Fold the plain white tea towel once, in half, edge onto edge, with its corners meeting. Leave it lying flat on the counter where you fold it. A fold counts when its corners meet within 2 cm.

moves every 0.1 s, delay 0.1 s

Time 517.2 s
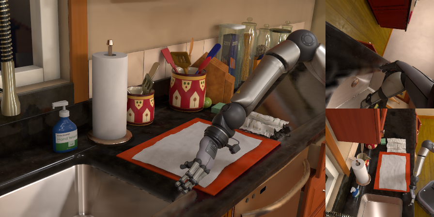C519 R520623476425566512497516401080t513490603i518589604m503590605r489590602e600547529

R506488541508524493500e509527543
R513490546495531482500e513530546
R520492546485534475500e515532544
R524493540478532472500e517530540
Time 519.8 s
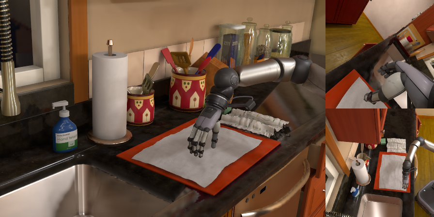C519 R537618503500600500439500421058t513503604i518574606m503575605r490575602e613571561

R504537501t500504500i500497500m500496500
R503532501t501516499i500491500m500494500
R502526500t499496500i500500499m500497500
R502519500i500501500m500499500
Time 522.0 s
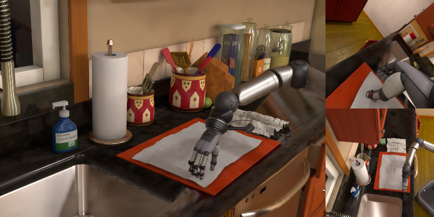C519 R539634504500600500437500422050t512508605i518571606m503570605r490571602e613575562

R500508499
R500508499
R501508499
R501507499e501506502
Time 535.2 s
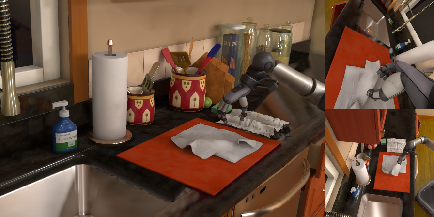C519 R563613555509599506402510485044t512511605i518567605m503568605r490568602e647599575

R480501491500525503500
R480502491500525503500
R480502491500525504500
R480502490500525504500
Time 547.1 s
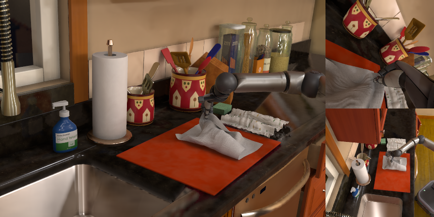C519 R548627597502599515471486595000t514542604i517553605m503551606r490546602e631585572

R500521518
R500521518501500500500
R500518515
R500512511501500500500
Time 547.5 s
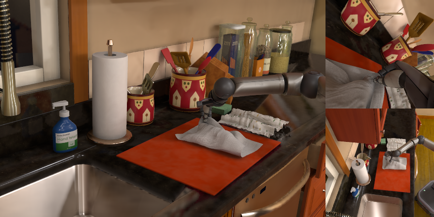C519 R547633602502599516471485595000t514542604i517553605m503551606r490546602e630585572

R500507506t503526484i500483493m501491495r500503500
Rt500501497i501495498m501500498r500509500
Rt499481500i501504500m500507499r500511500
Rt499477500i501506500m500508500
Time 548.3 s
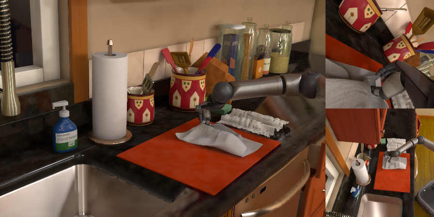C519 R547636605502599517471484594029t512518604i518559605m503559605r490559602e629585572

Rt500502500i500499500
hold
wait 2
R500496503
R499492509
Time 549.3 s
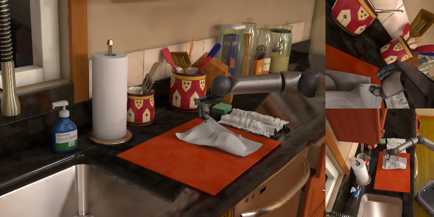C519 R546630610502599517471484594026t513520604i518559605m503559606r490559602e629584572

R501449480498489500500t500487500i500513500m500512500r500512500
R503458462496483499500t500479500i500521500m500519500r500520500
R503470448495478499500i500518500m500518500r500518500
R504478442494476498500t500488500
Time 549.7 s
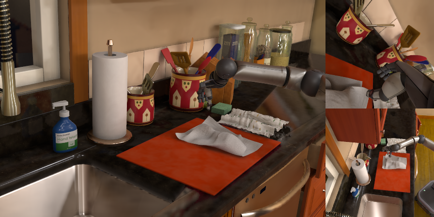C519 R546616604500599515460487591055t512506605i518574606m503573606r490574603e631584572

R503483440494476499500
R503486440494475499500
R503489440493476498500
R503491442493476498500
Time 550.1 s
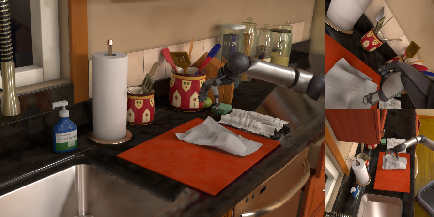C519 R548611586499600508438493578070t512498605i518580606m503581606r490581603e636588574

R503492448494479498500
R502494455495482499500
R502495466496486499500
R501497476497490500500
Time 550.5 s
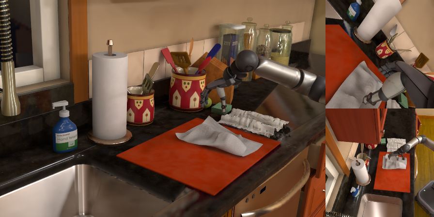C519 R549609571500600502422498563070t512498605i518580606m503581606r490581603e637589574

R501498486
hold
hold
hold
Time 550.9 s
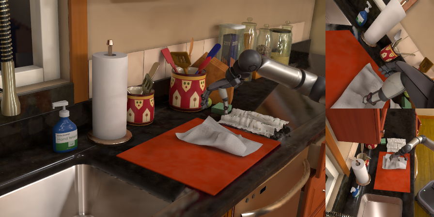C519 R550608566500600500418500557070t512498605i518580606m503581606r490581603e638589574

hold
R501499499500498500500t500504500i500496500m500496500r500496500
R503499500500496500500
R507498500500491500500
R511498501500486500500t500509500i500495500m500498499
R514498502500481500500t500501500i500499500
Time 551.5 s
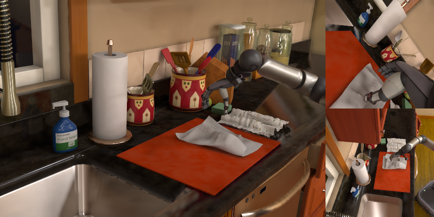C519 R550608566500600500416500554063t513501605i518577606m503577606r490577602e638591574

R516498503500478500500t500511500i500494500m500496499e519516501
R518498503501476500500t500497500i500502500m500500501e518517500
R519499503501475500500m500501501e517517499
R519498503501475500500
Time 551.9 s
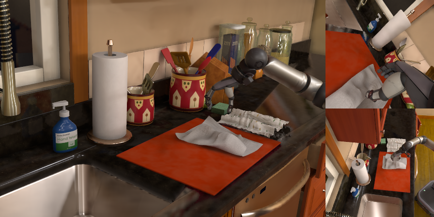C519 R555608568500600500407500536053t513508605i518573606m503575605r490577603e643596575

R519498503500474500500m500501500
R519498503500474499500
R519499503500474499500
R518498503500474500500
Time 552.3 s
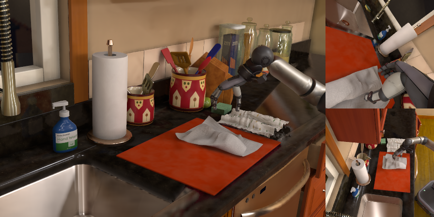C519 R561607569500600500400500509061t512503605i518576606m503577606r490577603e648601574

R518498503500475500500
R518498503500475500500
R519498503500475500500
R518498503500475500500
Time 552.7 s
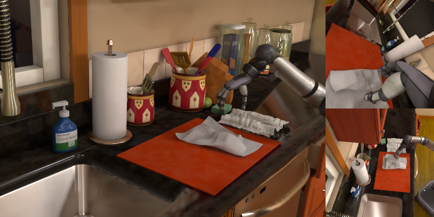C519 R566607571500600500402500483061t512503605i518576606m503577606r490577603e650604574

R518498503500475500500
R516498502500478499500
R514499502500481499500
R510499501500486499500
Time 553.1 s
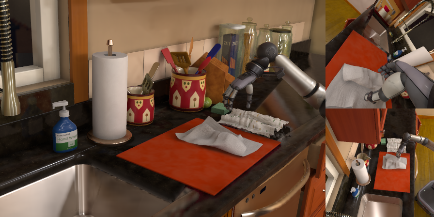C519 R572607572500600500409500458061t512503605i518576606m503577606r490577603e651605574

R507499500500490500500
hold
hold
hold
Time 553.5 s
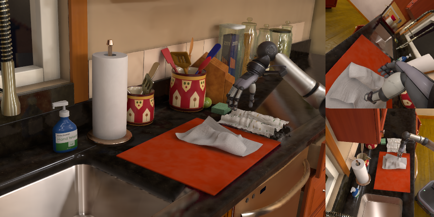C519 R574607573500600500416500446061t512503605i518576606m503577606r490577603e651605574

hold
R496504496500498500500t500502500i500497500m500497500r500497500
R491511493500496500500t500504500i500498500m500499500
R484524488500492500500t501518499i500490500m500495499
R478536485500489500500t500503500i500498500m500498500
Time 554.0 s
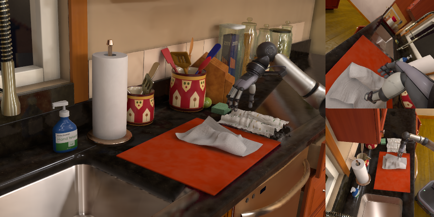C519 R574608572500600500417500445058t513504605i518574606m503575606r490575602e651605574

R477546484500488500500t501517498i500489499m500493499e495502500
R479550485500489500500t500492500i500504500m500501500e496504499
R485546489500492500500
R491540492500495500500i500507500
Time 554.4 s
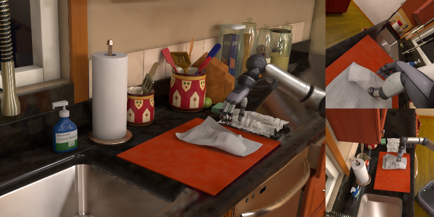C519 R567620568501600500424500435039t513517604i518567605m503570605r490574603e650605574

R496530495
R498521497
R499512498
hold
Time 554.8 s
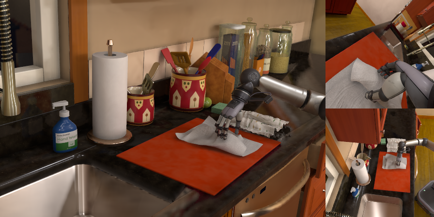C519 R565631566501600500427500432055t513506605i518573605m503574605r490574603e650606573

hold
hold
hold
Rt500503500i500496500m500496500r500497500
Rt500504500i500495500m500495500r500496500
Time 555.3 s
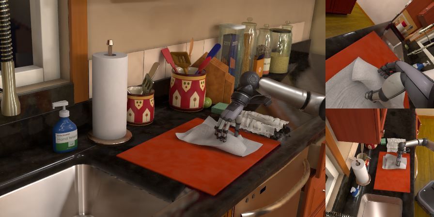C519 R565632566501600500427500432055t513506605i518573605m503574605r490574603e650607573

Ri500495500m500495500r500496500
Rt500504500i500495500m500495500r500496500
Ri500495500m500495500r500495500
Rt500504500i500495500m500495500r500495500
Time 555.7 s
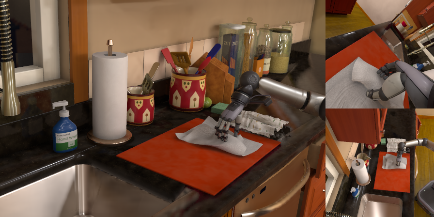C519 R565632566501600500427500432045t513510605i518567605m503568605r490569603e650607573

Rt500504500i500495500m500495500r500495500
Rt500504500i500495500m500495500r500495500
Rt500504500i500495500m500495500r500494500
Rt499505500i500495500m500495500r500494500
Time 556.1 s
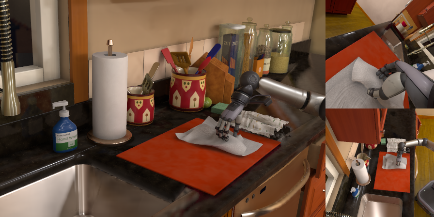C519 R565632566501600500427500432035t513514605i518561605m503562605r490563603e650607573

Rt499505500i500495500m500495500r500494500
Rt500505500i500495500m500495500r500494500
Rt500506500i500495500m500495500r500494500
Rt500506500i500495500m500495500r500494500
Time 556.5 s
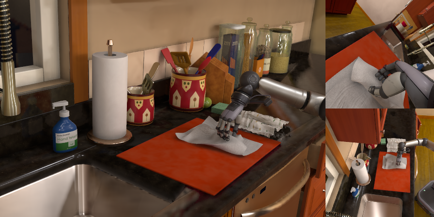C519 R565632566501600500427500432023t513519605i518555605m503556605r490556603e650607573

Rt500506500i500495500m500495500r500494500
Rt500506500i500495500m500495500r500494500
Rt500506500i500494500m500495500r500494499
Rt500506500i500494500m500495500r500494499
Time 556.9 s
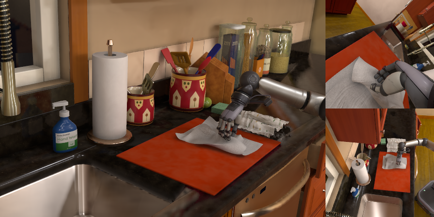C519 R565632566501600500427500432011t513526605i518550606m503550605r490549603e650607573

Rt500506500i500494500m500495500r500494500
Rt500507500i500494500m500495500
Rt500507500i500494499m500494500r500495500
Rt500508499i500493498m500494500r500495500
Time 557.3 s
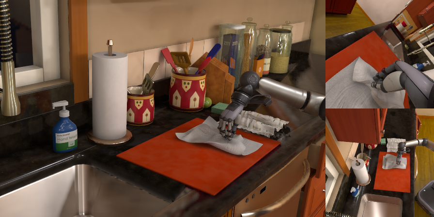C519 R565632566501600500427500432001t513531606i518544606m503545606r490543603e650607573

Rt500509498m500494499
Rt502522492i498489495m501495497
Rt505535482i497481490m501491494
Rt508544472i496475485m501488492
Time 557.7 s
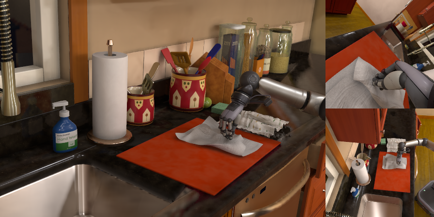C519 R565632566501600500427500432000t511536605i517541605m504540606r490538603e650607573

hold
Rt508538474
Rt508536474
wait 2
Rt502495501i500504501m500500499r500504500
hold
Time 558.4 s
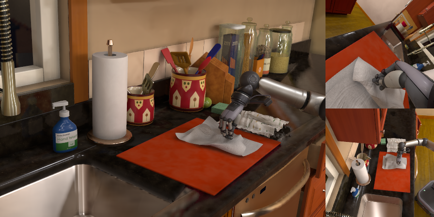C519 R565632566501600500427500432000t511542603i518538604m504542606r490538603e650607573

hold
Rt508536477i496477487m501486492r500498500
Rt508540473i496475485m501485492
Rt508538475
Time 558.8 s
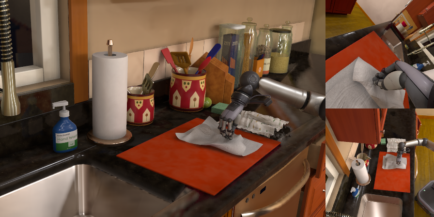C519 R565632566501600500427500432000t511540603i518540604m503543606r490541603e650607573

hold
Rt502493502i500505502m500498500r500503500
Rt501493502i501506502m500499500
Rt501497500i501503501m500498499
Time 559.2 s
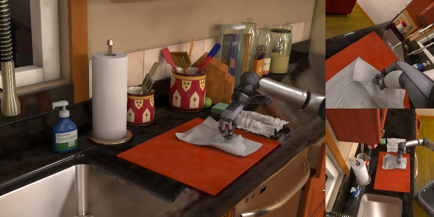C519 R565632566501600500427500432000t510542603i518539604m503544606r490540602e650607573

Rt501496501i501502501m500499499
hold
Rt501497501
Ri501503501
hold
Rt500497500i502503501m500499500
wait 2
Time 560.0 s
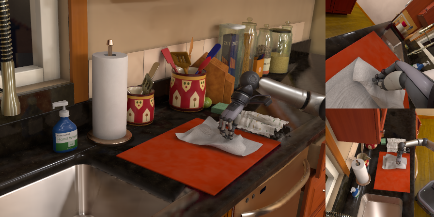C519 R565632566501600500427500432000t510539603i519539605m502544606r490542602e650607573

Rt500499500i501502501
Rm500498499
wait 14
Rm501499499
hold
Ri499500500
Rt499500500
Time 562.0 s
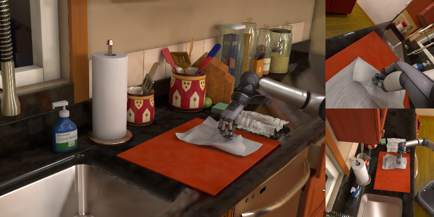C519 R565632566501600500427500432000t510539603i519540605m503543606r490542602e650607573

R500500499m500498500
R499503498
R497507496
R493511492t500499500m500499499
R489513487501499501500t501509498i499493497m501495498r500496500
R485511483t504525489i498485492m501491495
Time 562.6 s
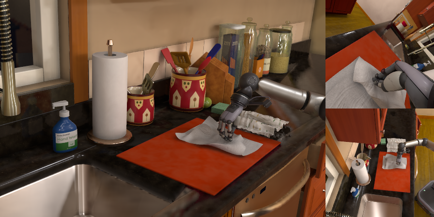C519 R564634565501600500427500432000t510539603i519540605m502543606r490542602e650607573

R484509481t507536477i496478487m502487492
R485506483t507536475i496480487m503486491
R488503485t508532477i498480487m503486492
R492501490
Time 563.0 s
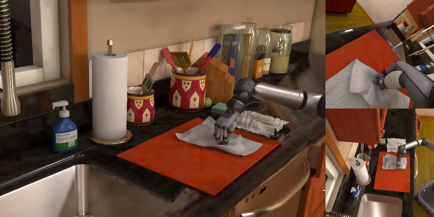C519 R560637560500600501427500431000t511547601i517535603m502543606r490538603e648604574

Rt507528479
Ri497481488m501485491
hold
Rt507528480
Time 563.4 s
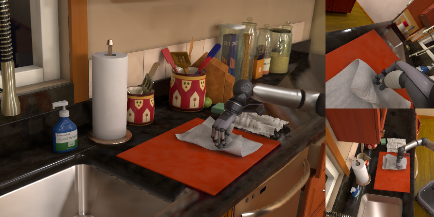C519 R558638558500600500427500432000t511549600i518536603m503543606r490538602e646603574

hold
hold
hold
Rt507528479
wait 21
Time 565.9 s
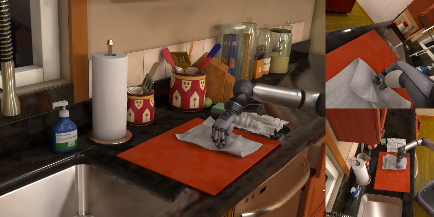C519 R558638558500600500427500431000t511549600i518536603m503543606r490538602e646603574

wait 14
R500493499
R502485500
R507474504499499500500
R514467509499498500500
R525470516499496500500
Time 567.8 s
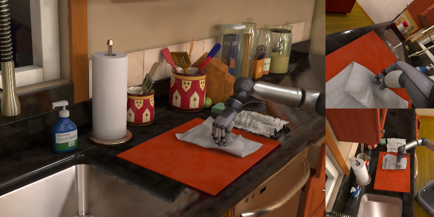C519 R558634558500600500427500431000t511550600i518536603m503543606r490538602e646603574

R533479522500495500500
R538495525500494499500t501487505i500506502m500498499r500504500e518522494
R537510525500494499500i501506501
R529523520500495499500t501495502i501501498m500497498
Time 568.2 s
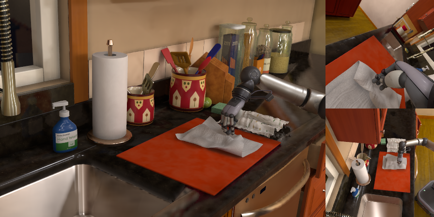C519 R566627564500600500430499428000t511548601i518537604m503543606r490538602e650606573

R520530513t500490503i501504500m500498499
R512528507501498500500i501504501
R505522502t499491503i501504502
R500513498t499495502i502502501m501497498
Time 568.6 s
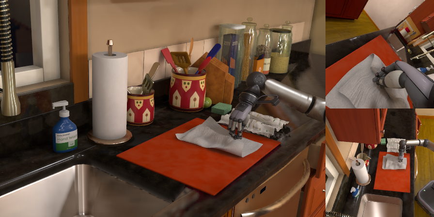C519 R574635570500600499434500425000t511546602i518538602m502544607r490542602e655612571

R496506493t499495502i502502501
R491502488t499497501i501498500m501496498r500496500
R488500484t501511495i498491497m501492496
R486499481t504525484i497484492m502487493
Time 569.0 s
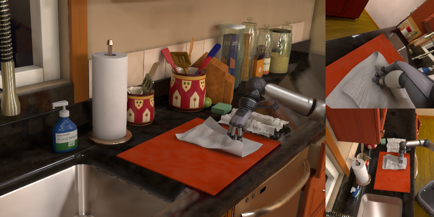C519 R573638569500600500434500425000t512546602i520538602m502544606r490541603e656613571

R485499479t506531477i497480488m502485492
R484499479i500480488e489497502
R484500479m502485491e489494503
R484499479t507527480i498481488e489494503
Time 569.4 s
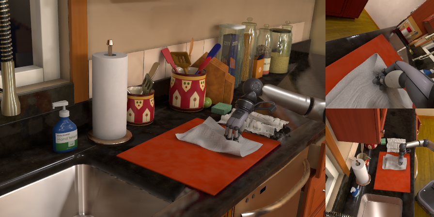C519 R569638563500600500434500425000t511550600i517536603m503543607r490538602e654611572

R485499479e489492503
R485499480i497480487
R486499481
R488500484
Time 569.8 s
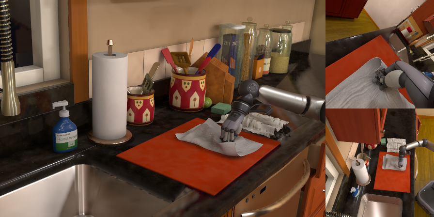C519 R565638557500600500434500425000t511550600i517536603m503543606r490538602e650609573

R491500488
R495500492
hold
hold
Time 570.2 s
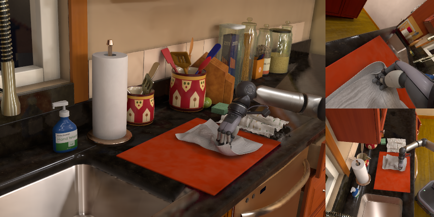C519 R562638553500600500434500425000t511551600i518536603m503543606r490538602e648606573

hold
R500499499
hold
hold
hold
hold
hold
hold
hold
hold
hold
hold
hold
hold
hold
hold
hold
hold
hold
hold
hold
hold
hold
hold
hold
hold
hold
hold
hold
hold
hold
Rt507526480
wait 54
R498499497
R496499494
R492499491
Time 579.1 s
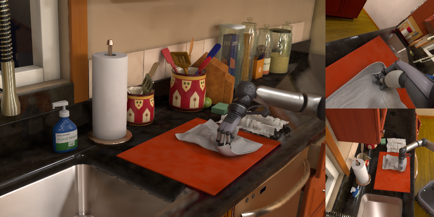C519 R561638552500600500434500425000t511551600i518536603m503543606r490538602e648606573

R489499488
R487499486499499500500
R487498486
R489498487
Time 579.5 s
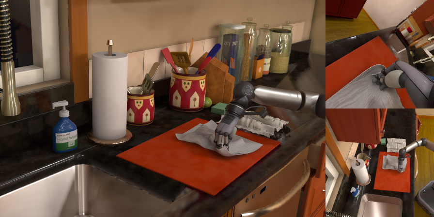C519 R559638549500600500434500425000t511551600i518536603m503543606r490538602e645603574

R491498489500500499500
R494492494
R498484499500502499500
R501470508501505499500
